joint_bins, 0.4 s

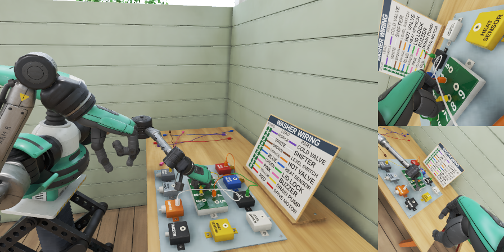R joints 99 73 -32 93 100 -110 -5, 418 -388 377, 1 0 -100, 85 52 1, 15, tips 15 26 125, 15 68 125, 7 44 74, -10 40 66, -21 39 59. L joints 99 -1 -93 64 47 -91 58, 619 -32 63, 0 42 -91, -100 -1 0, 2, tips 10 -35 124, 16 -58 126, 7 -45 63, -10 -43 56, -22 -42 51. Torso joints 206. Base. Camera 557 -797 594, 1 95 -32, 100 -2 0

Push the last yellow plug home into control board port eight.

128 127 128 127 127 128 127 41 128 128 128 128 128 128 128 128 128 128 128 128 128 128 128 135 142 146 127 136 138 116 0 128 132 130 127 123 131 128 128 128 128 128 128 128 128 128 128 128 128 128
